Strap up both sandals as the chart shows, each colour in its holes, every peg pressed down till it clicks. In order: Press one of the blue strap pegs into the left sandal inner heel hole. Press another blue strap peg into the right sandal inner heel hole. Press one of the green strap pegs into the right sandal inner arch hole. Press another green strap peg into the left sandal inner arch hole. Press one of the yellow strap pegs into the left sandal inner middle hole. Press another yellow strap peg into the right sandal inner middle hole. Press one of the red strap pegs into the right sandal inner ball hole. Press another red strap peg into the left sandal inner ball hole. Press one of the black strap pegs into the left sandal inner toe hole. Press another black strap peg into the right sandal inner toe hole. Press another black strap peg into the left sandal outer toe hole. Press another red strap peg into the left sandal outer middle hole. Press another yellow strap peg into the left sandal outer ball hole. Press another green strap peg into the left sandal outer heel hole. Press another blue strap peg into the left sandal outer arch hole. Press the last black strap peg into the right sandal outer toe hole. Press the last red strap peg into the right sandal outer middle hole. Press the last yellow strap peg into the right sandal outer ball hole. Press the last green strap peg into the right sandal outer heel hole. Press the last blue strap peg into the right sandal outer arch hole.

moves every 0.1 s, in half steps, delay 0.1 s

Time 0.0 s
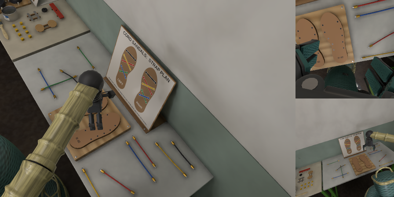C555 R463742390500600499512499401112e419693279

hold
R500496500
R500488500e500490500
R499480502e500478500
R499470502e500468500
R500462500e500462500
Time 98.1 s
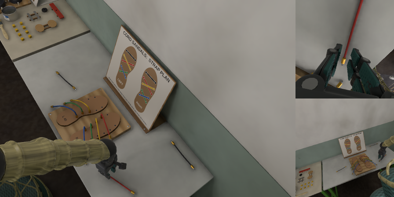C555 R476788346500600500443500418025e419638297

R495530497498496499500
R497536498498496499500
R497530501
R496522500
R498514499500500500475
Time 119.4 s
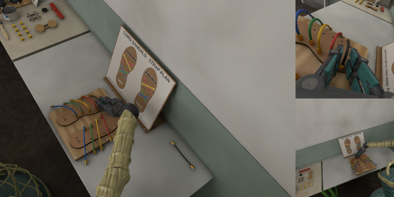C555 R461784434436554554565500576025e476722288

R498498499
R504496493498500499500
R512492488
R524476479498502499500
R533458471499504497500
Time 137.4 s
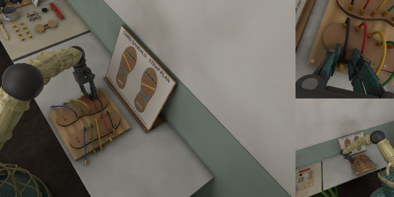C555 R446787447526589463419499441028e416664373

hold
hold
hold
hold
R498498499501500498500
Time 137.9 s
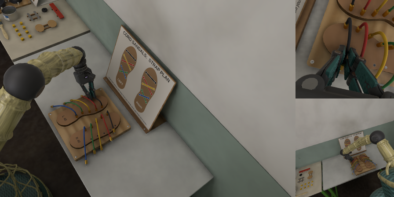C555 R446787447526589462419499441010e416665373

R497490501
R497480505496500495500
R502464504484500488500
R510458499472500481500e450504545
R523470493464500474500e448518557
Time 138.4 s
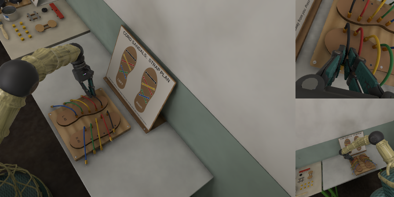C555 R447780447533582453419500441010e409664378

R531486486462500473500e468534555
R528500488473500479500e495536536
R521506492484500488500e509526519
R510504494492500493500e508514510
R501502498
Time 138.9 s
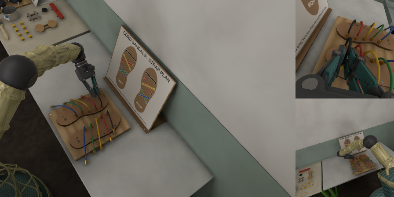C555 R453779445545564438419500442010e407670386

R498500499
hold
hold
R502506501
R502512501
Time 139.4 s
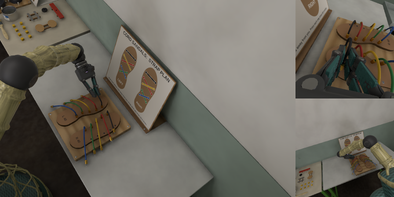C555 R453779445545564438419500442010e407671387

R502514501
R500512500
R498510499
R498508499
R499504502
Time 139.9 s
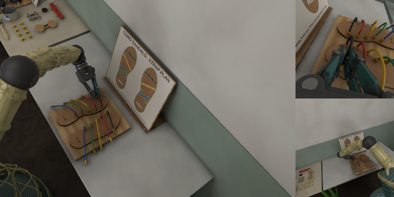C555 R454782445545564438419500442010e407672388

R498504503
R496504507e513508498
R494504510e522512494
R494502510e523512493
R494502510e520510493
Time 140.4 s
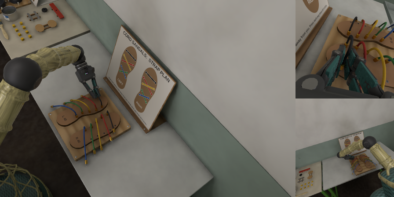C555 R453782446545563437419500442010e410674387

R492502509
R492502509
hold
R496504507
hold
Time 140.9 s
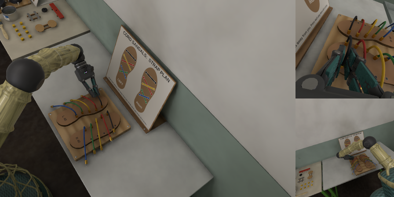C555 R452782447545563437419500442010e411675388

hold
R499506502
R501510498502500501500
R501512498
R500514500500500500500
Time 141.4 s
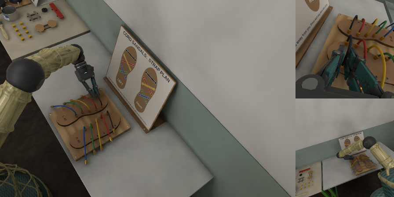C555 R452783447545564437419500441010e411675388

R500518500
R500522500
R500518500
R500516500
R500512500
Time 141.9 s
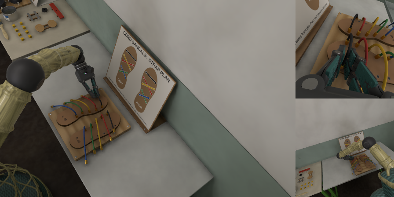C555 R452784447546563437419501442010e411676388

R500510500
R500508500
hold
hold
R500500500500500500500
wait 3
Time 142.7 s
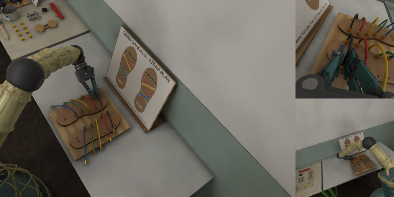C555 R452784447545563437419500442010e411676388

R500500500500500500515
hold
hold
R500500500
R498500503
R494496510
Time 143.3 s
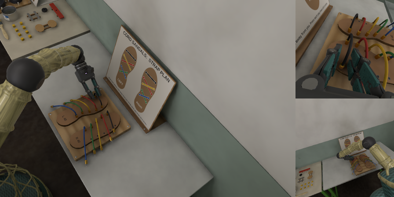C555 R452784447545563437419500442026e411676389

R484486519
R474468529501498503500e486494504
R464454534506496506500e488482493
R455448525516494512500e495460469
R449454507526488520500e512442440
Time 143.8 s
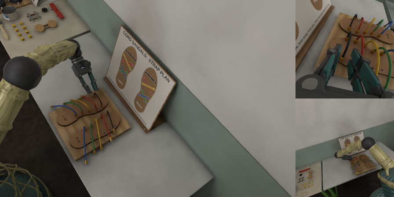C555 R445777454545567440420500440026e408671387

R448470490534484529500e537436408
R452492479535484532500e554448400
R467516476529486526500e556474419
R483530481519492518500
R496528486508496510500
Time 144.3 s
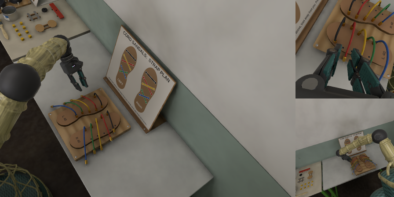C555 R434774450533588467429500429026e419661366

R501520491
R502510497501500503500
hold
hold
hold
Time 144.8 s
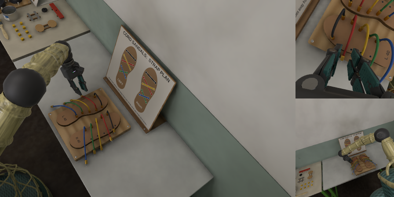C555 R434778449531590469430500429026e420662365

R503516495499504497500
R509534489498506496500e506512510
R513542486e511516509
R513538486500502500500e510514506
R507526488500502500500e507510504
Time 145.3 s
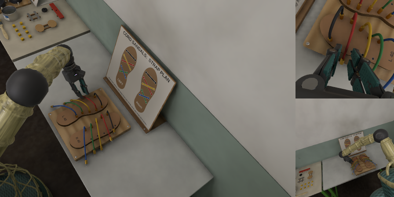C555 R436785447531589467428500431026e422664367

R504514493501502498475e503506502
hold
R500502500500500500500
hold
R500498500
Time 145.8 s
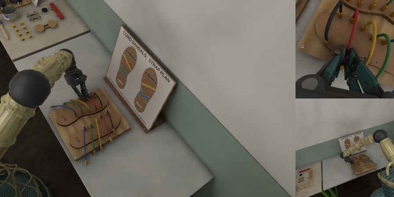C555 R437788445531589467427500432010e422665368

R497488501498500499500
R495476501494500494500
R496462495484504484500
R500454484473508475500e439484541
R506464471466508471500e437494549
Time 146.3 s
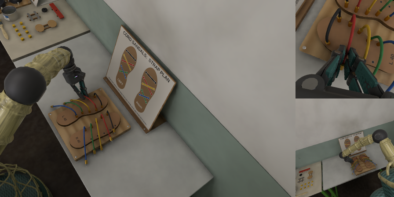C555 R437781444537584460426501433010e414662372

R512484460466508471500e440502551
R509498466475506479500e459508539
R504504477484504488500
R503506488
hold
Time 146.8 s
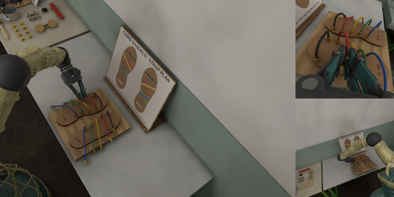C555 R439778437548564441422500437010e405663380

hold
hold
R501506498
R501514498
R500516500
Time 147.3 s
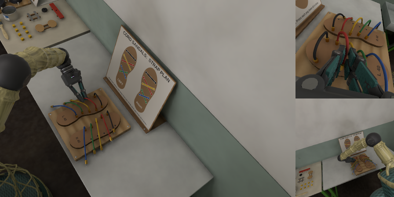C555 R439780436548564440422500437010e405664381

R500512500
R500508500
R500506500
R499504502
R496504502
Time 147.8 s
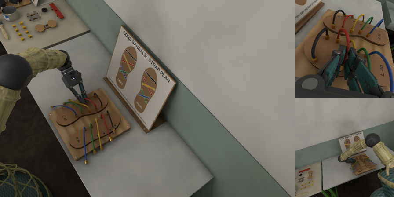C555 R439782436548564440422500437010e405665382

R495504504
R493504508
R492504509
R492502509
R492502509e504502500
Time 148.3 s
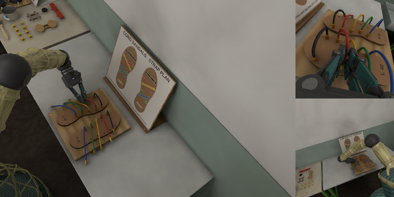C555 R438782437549563440422500437010e404665383

R492502509e504502500
R493504508e502502501
R494504506e502502501
Re503500499
hold
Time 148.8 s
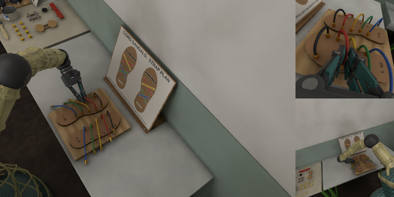C555 R438782438549563440422500437010e404666384

hold
R496506502502500501500
R497510501501500498500
R499512502
R499514502
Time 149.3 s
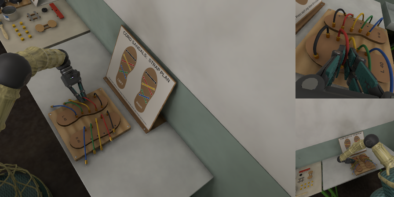C555 R437783438549563440422501437010e403666385

R499518502
R499522502
R499518502e510512503
R499518502
R500514500
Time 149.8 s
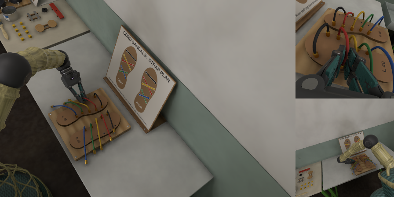C555 R437784438549563440422501437011e404667385

R500508500
R500506500
hold
hold
R500500500500500500500
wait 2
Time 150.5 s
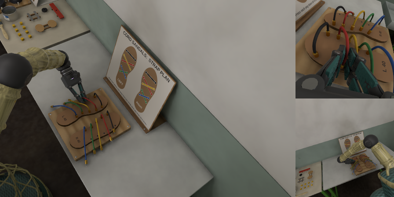C555 R437784438549563440422501437010e404667385

hold
R500500500500500500514
hold
hold
R500500500
R498498503
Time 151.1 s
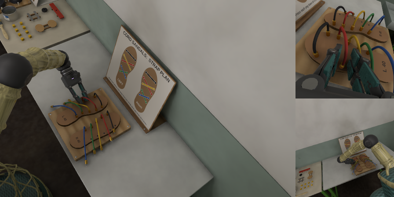C555 R437785438549563440422501437025e404667385

R491494511
R479482520
R465464535e500500500
R453450544502498501500e514506496
R442448547e496500502
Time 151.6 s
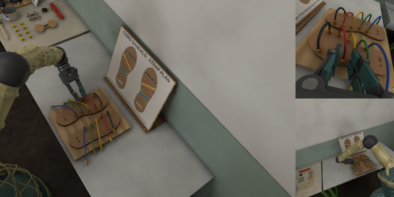C555 R432779444549563440422501437025e404667385

R425452549501496503500e487502511
R408464550502494504500e494512515
R410486542503494502500e502522517
R430508529503494502500e512530519
R456526511501494503500e514526515
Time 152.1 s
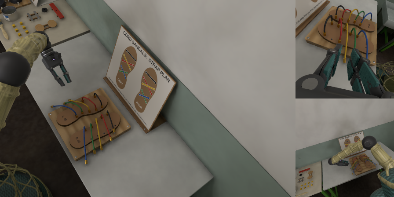C555 R410770457551566444426501433025e403671389

R490540489e503508506
R516546472502500501500e504500498
R529546466e518502490
R531540467e525506489
R523528476
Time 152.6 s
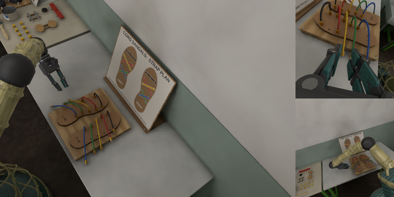C555 R411781452551567446427501432025e406673389

R513516486
R503506495
hold
R500500500
hold
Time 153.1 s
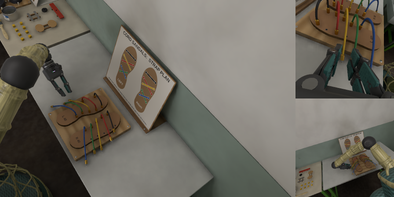C555 R414784449551567446427501432025e407673388

R505504496
R514516487498502499500
R522526478e518512497
R524530475e525512494
R523526476500502500500
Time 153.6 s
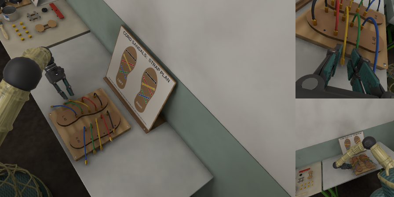C555 R418789445551566445426500432025e411675387

R514516485
R504510493
hold
hold
R501500498500500500476
